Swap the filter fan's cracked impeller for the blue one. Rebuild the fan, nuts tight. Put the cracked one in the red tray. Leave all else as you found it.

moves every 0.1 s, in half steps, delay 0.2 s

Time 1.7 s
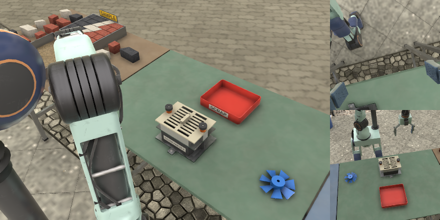C543 R436659412500600501425500566138e467565334

hold
B500502500
B500507500
B500513500
B500520499
B500526499
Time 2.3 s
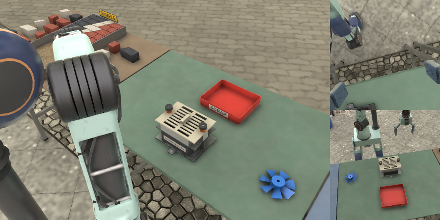C543 R434659413500600501425500566138e466565334

B501530499
B501532499
B500534499
B500534499
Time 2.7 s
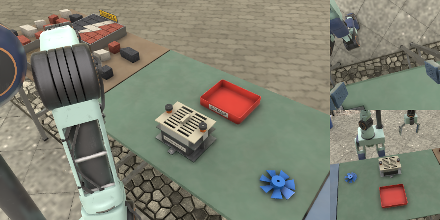C543 R426659421500600501425500566138e458564341

B500533499
B500530499
B500525499
B501520499
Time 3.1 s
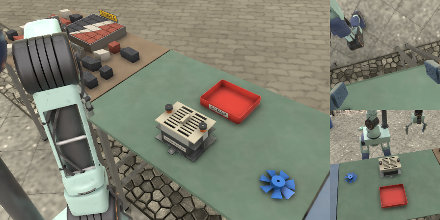C543 R415659431500600500425500566138e447565351

B501514500
B500507500
hold
hold
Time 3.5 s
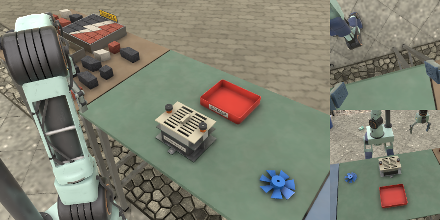C543 R410659436501600500425500566138e441565358

hold
hold
hold
R500490500e500490500
R500476500e500476500
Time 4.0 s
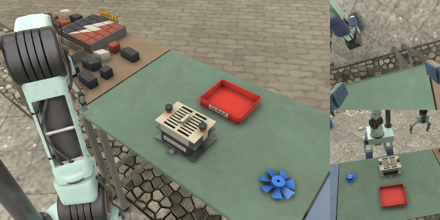C543 R410659436500600501425500566138e440565358

R500460500e500464500
R500450500e501460498
R500452500e501460498
R500458500e500460500
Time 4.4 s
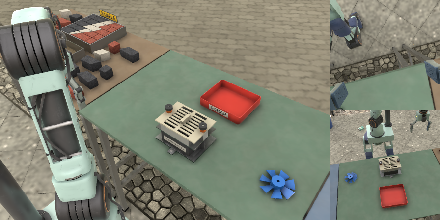C543 R410654436501600500425500566138e440560358

R500460500e499460502
R500462500e499460502
R500462500e499460502
R500470500e498460504
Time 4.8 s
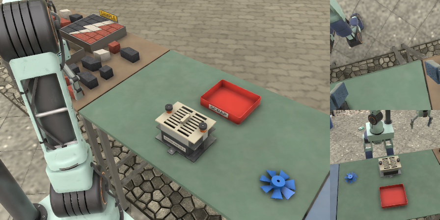C543 R410644436501600501425500566138e440551357

R500484500e498472504
hold
hold
hold
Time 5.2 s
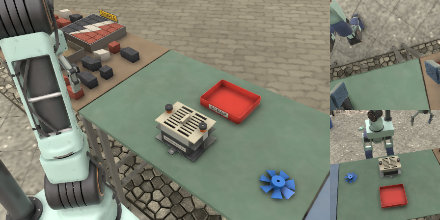C543 R410638436500600501425500566138e440543358

hold
R516492498500510500500
R536486496499520502460
R566496493499524502460
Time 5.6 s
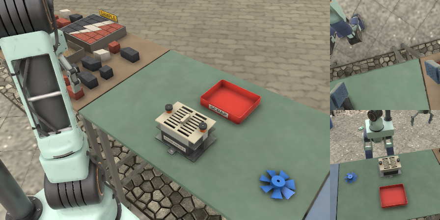C543 R410638436501600501425500566138e440543358

R592512493500524500460
R607522492500526500460
R613526488498528499471
R615528489498530499500
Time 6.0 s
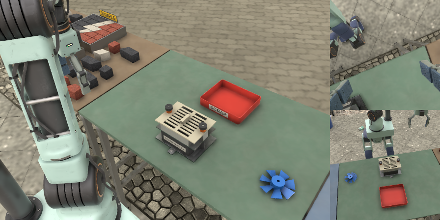C543 R423638435500600500437500578119e442542353

R617528490501530498500
R617528490501530498500
R615528489501530498500
R616530487499530497500
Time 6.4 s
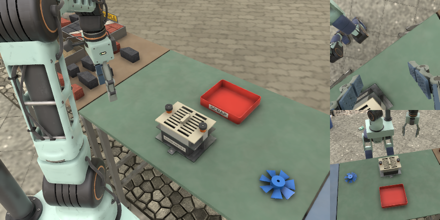C543 R448644432499600500456500590090e445542351

R615528489499530497500
R615528489501530498500
R610526489501528498500
R597524490499526497500
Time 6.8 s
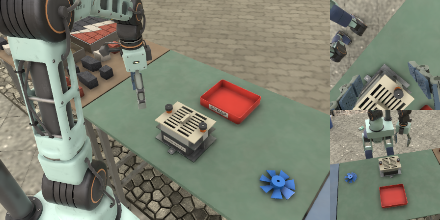C543 R473650430499600500477500597090e449543355

R578520494499526497500
R556514495501524498500
R538508496501522498500
R520504498
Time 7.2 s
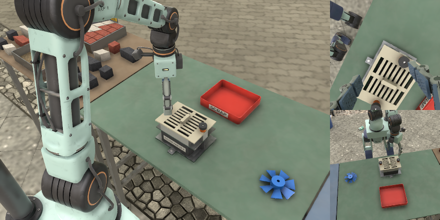C543 R494655428499600499498501600090e455545362

hold
hold
R498498499500500500500
R500498500500506500500
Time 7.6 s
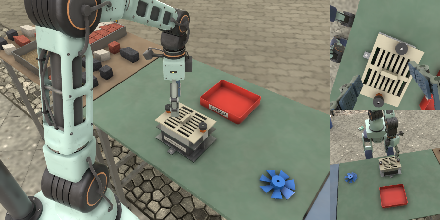C543 R499656427500600500508500600090e457545363

R505494498500538500500
R514490493500572500460
R526494485500592500460
R536504480500602500460
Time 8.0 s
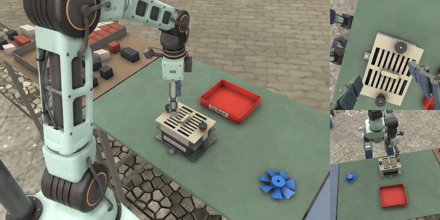C543 R499656427500600500519500598090e456545363

R547514476500608500460e515504506
R555520473500610500470
R553522470498614499500
R545520475498614499500
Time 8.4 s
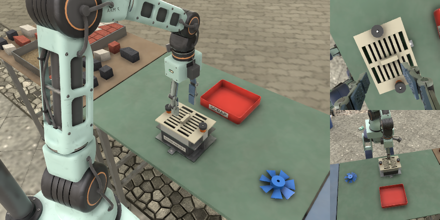C543 R507656423500600500581500559058e458546364

R536516480499610497500
R531514483501606498500
R523510486501598498500
R516508492500586500500
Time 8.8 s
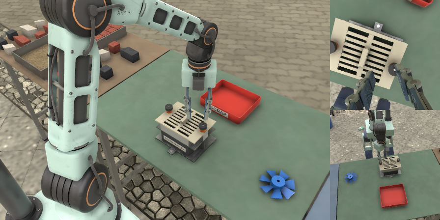C543 R517661418500600500598500479042e460547368

R508504497500552500500
hold
hold
hold
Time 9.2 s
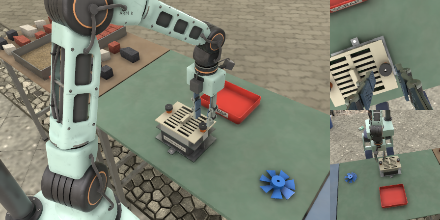C543 R521662416500600500569501427042e460548370

R500518500
R499534497
R499536497
R501528498500500500475
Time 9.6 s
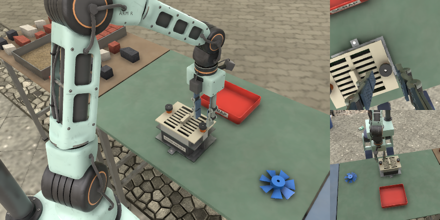C543 R521664416500600501568500427042e461549371

R500516500
hold
hold
hold
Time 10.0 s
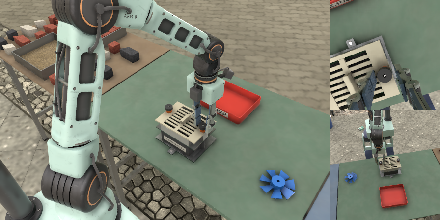C543 R521670415500600500568500427033e462550373

hold
R498500499500492500500
R498500499500450500500
R498500499500404500500
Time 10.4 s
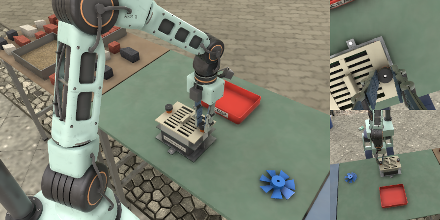C543 R520670415500600500568500427027e462550373

R499500497500384500500
R501500498500382500500
R501500498500380500500
R501500498500380500500
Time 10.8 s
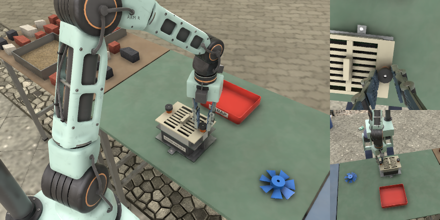C543 R520670416500600500597500477027e464550371

R501500498500378500500
R501500498500380500500
R501500498500380500500
R503500499502380501500
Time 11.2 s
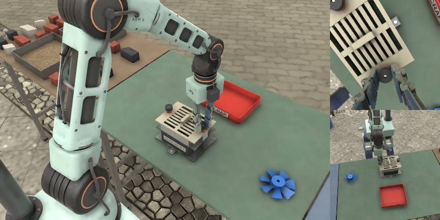C543 R520670416500600500579500561027e467549369

R503500499502378501500
R503500499502380501500
R503500499503382499500
R503500499502380501500
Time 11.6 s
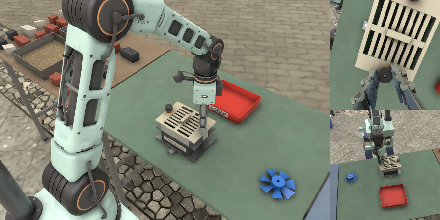C543 R520670415500600500500500600027e470549366

R503500499502380501500
R502500501502380501500
R502500501502380501500
R502500501502382501500
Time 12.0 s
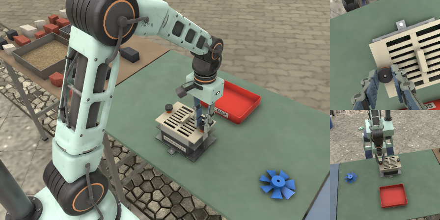C543 R520670415500600499422501563027e472549363

R502500501502380501500
R502500501501380503500
R500500500499382502500
R500500500500380500500
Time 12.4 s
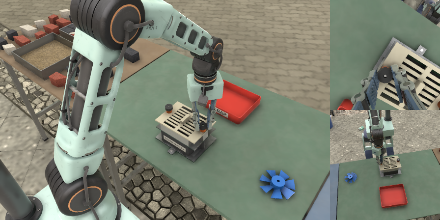C543 R520670415501600500402501478027e475549360

R500500500500378500500
R500500500500380500500
R500500500500380500500
R499500497502380501500
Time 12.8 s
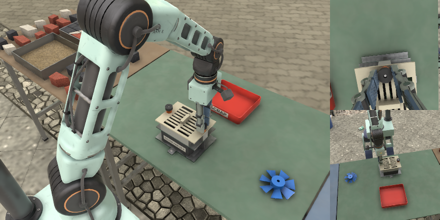C543 R520670415500600500456500410027e478550357

R499500497502380501500
R499500497499388502500
R499500497499430502500
hold
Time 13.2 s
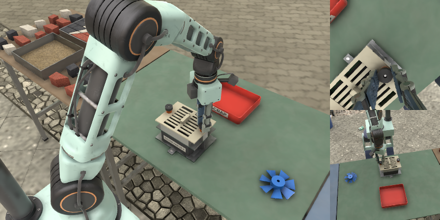C543 R520670416501600500543500410027e481551354

R500500496500496500500
hold
hold
R500500500500500500500
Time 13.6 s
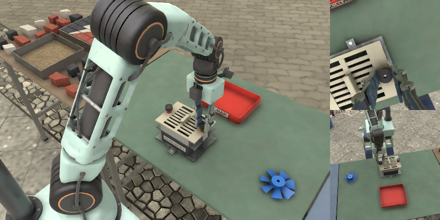C543 R520670416501600500569499428027e483551353

hold
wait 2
R501500498500502500510
R501500498500500500508
R500500500500500500500
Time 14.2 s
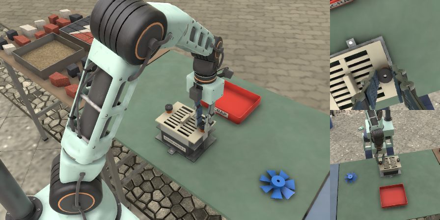C543 R520670416501600500569499428027e483551353

hold
R499500502500504500500
R500500500499542502500
R499500497499590502500
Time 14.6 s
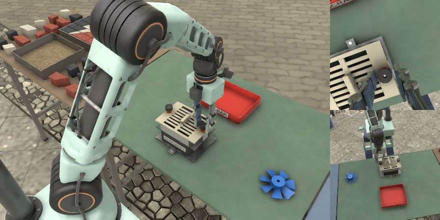C543 R520670416501600500569499428035e483551353

R499500497500614500500
R500500500500618500500
R500500500500620500500
R500500500498620499500
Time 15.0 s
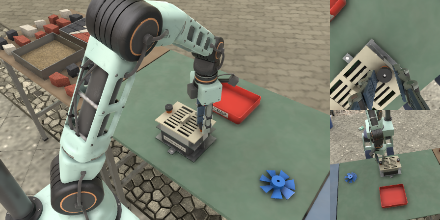C543 R520670415500600500521500402035e481550355

R500500500498620499500
R500500500498620499500
R500500500500620500500
R500500500500618500500
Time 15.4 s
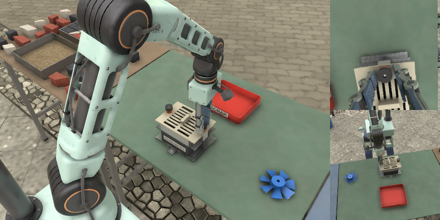C543 R520670415500600500437500422035e477550358

R500500500500618500500
R500500500500620500500
R500500500500620500500
R500500500499620502500
